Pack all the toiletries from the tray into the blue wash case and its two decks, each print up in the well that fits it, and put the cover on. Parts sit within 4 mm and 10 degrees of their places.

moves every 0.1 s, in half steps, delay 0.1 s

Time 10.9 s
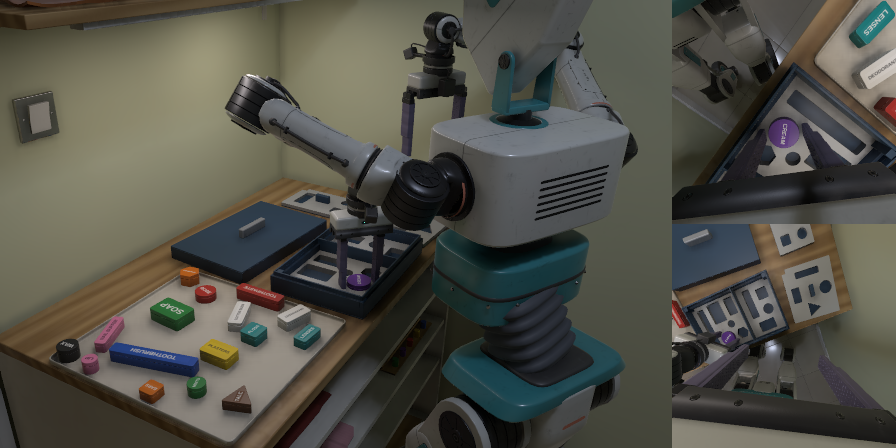C525 R556610589500600500586500552128e628553610 L516675548500600500405500470065e466566511

L500500500
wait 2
L500486500
L500470500
L497452500500498500500
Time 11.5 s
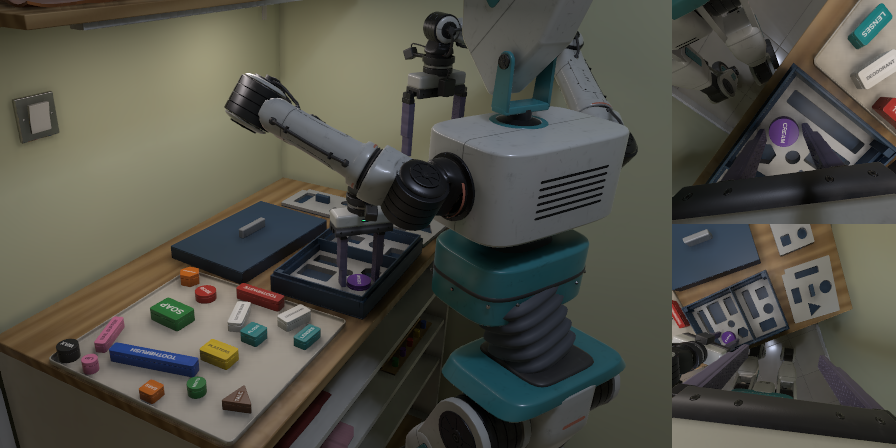C525 R556610589500600500586500552128e628553610 L516673548500600500405500470066e467565510

L489438496500496500500
L462448487500490500500
L432470477498486501500e474510411
L411488470498482501500
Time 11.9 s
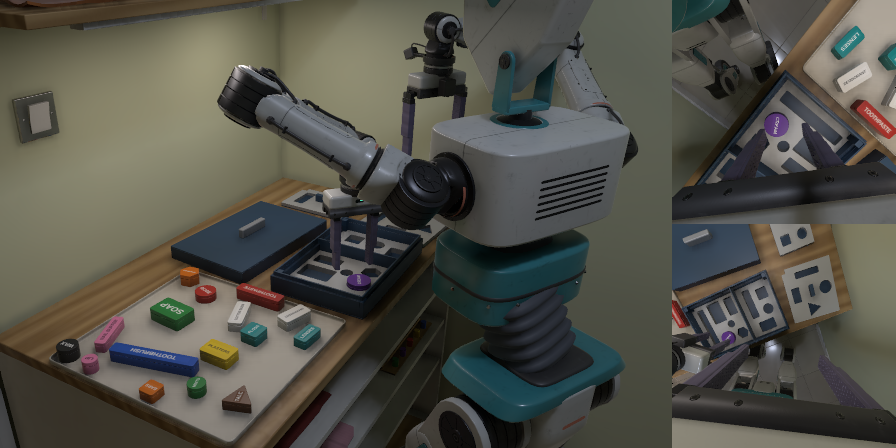C525 R556610589500600500586500552128e628553610 L510662546500600500407500465066e465560499

L401496468500482500500
L400500466500482500500
L400502466498480501500
L399502467498480501500
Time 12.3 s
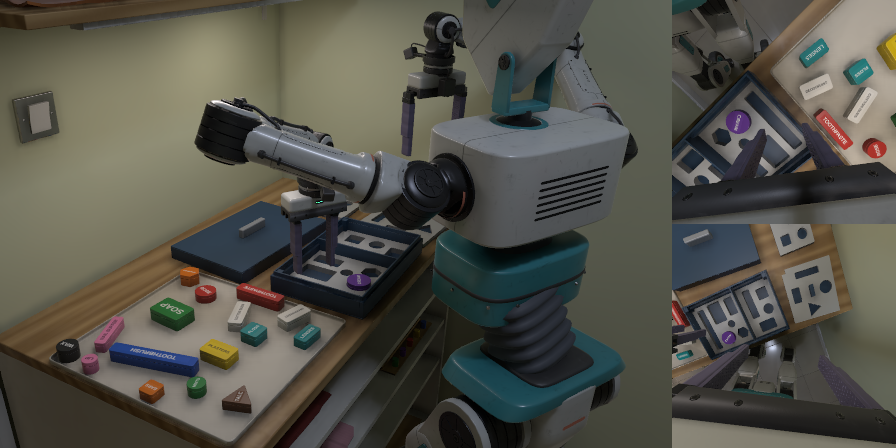C525 R556610588500600500586500552128e628554610 L486661538501600500413501450066e460570471

L397500466500482503500e502550430
L397500466498482504500e502552438
L397500466498480504500e506542452
L397502466498480501500
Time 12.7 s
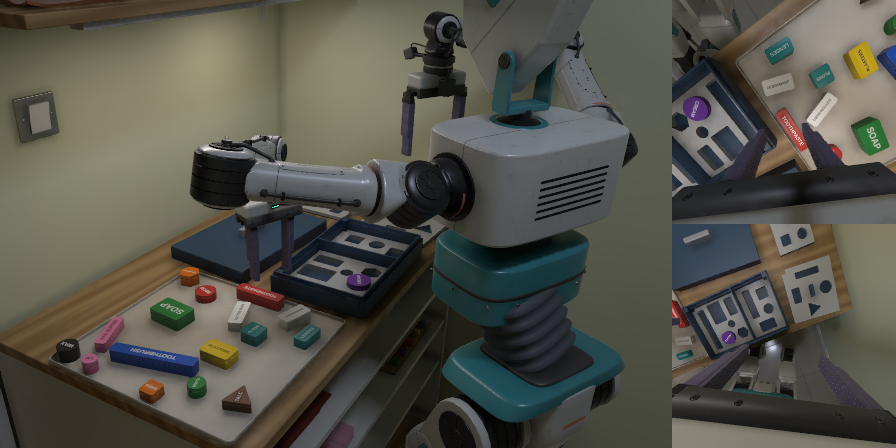C525 R556610588500600500586500552128e628553610 L463661531500600500422501438066e460581457

L396500467498480501500
L397500466498482504500
L397500466498482504500
L397502466500480503500
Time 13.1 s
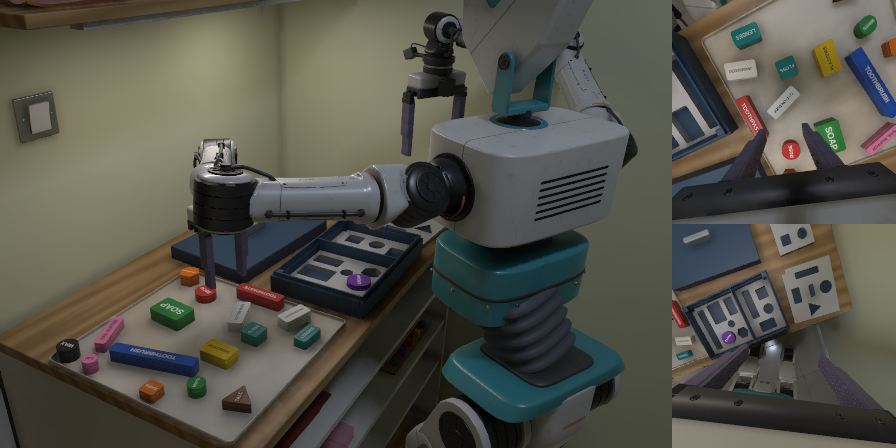C525 R556610589500600500586500552128e628554610 L441661524501600500431500427066e461585452

L400508469500480503500
L411522473500482503500
L426536476500484503500
L453538486498488501500
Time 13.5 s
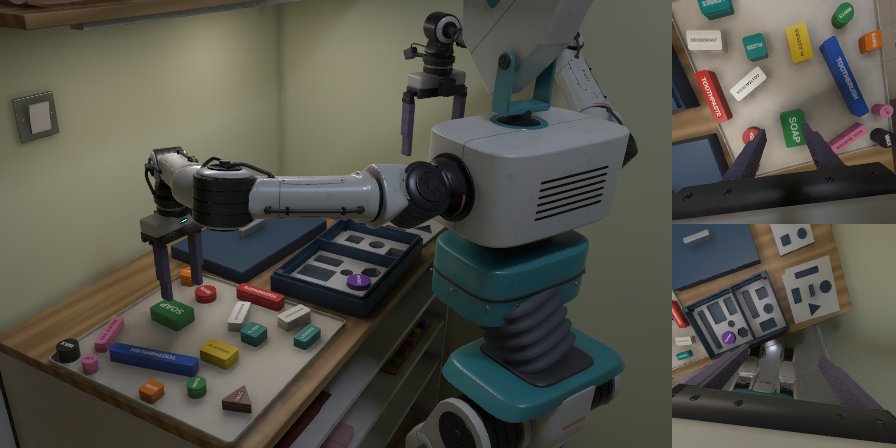C525 R556610589500600500586500552128e628554610 L422666517501600500442501418066e461584455

L479530496498494501500
L494516499500498503500
hold
hold
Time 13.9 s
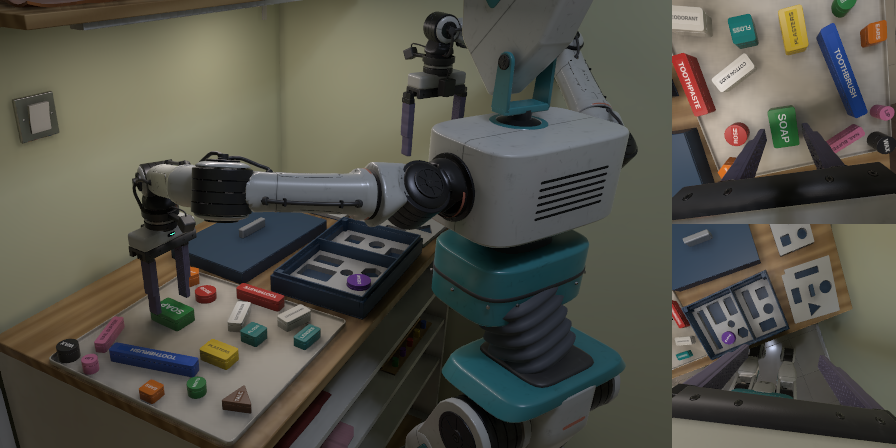C525 R556610589500600500586500552128e628553610 L419670517500600500445500417066e460583457

hold
L502510499
L503520498
L502522499500498500500
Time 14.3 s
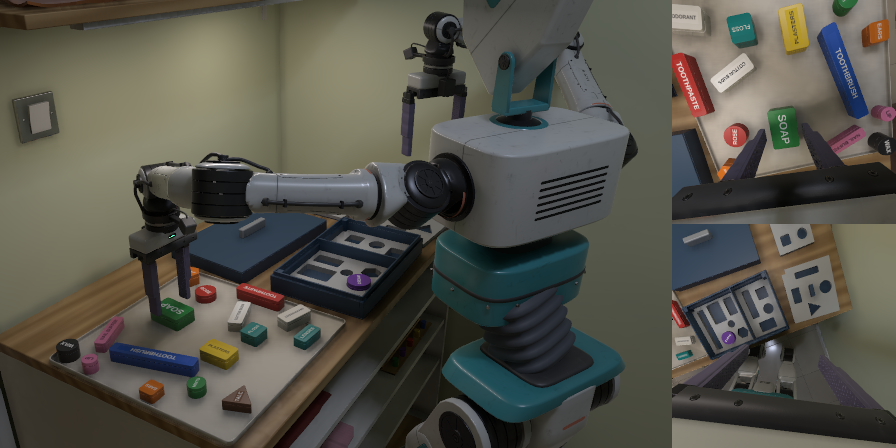C525 R556610589500600500586500552128e628554610 L420672516500600500445500417066e460584457

L500520500
L500514500
L500508500
hold
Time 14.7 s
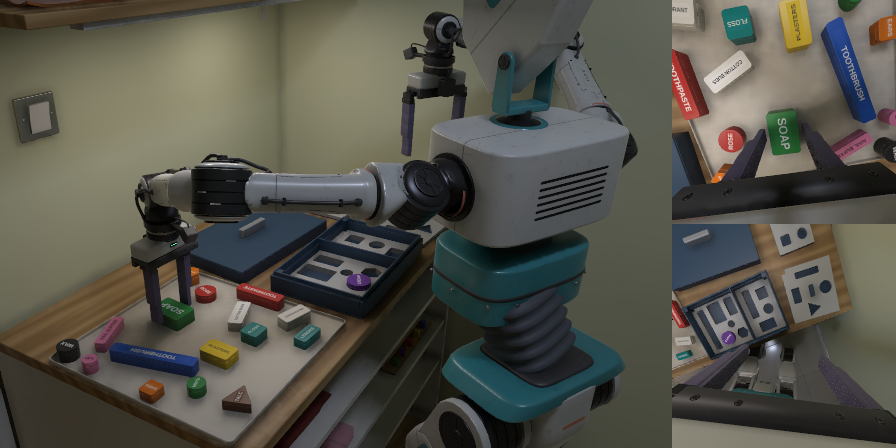C525 R556610589500600500586500552128e628554610 L420676516500600500445500416066e460584458

hold
hold
L500500500500500500481
hold
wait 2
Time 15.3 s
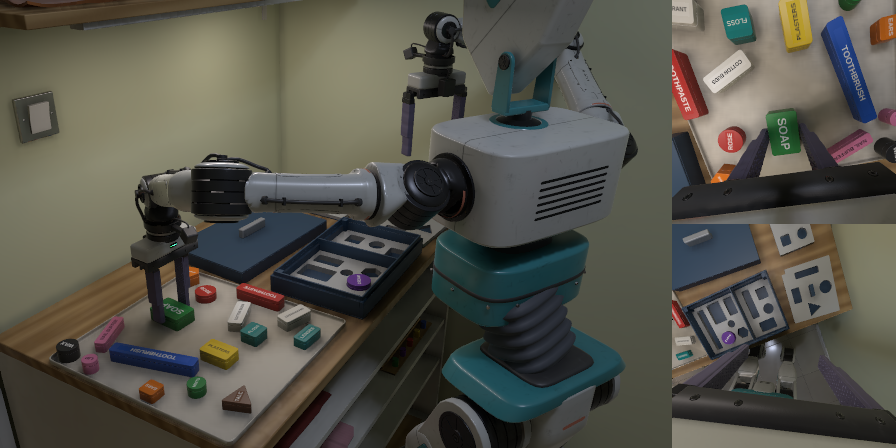C525 R556610589500600500586500552128e628554610 L420676516500600500445500416051e460584458

hold
hold
L500500500500500500495
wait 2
L500488500500500500504
L504470502e503508488
L515448509e507502482
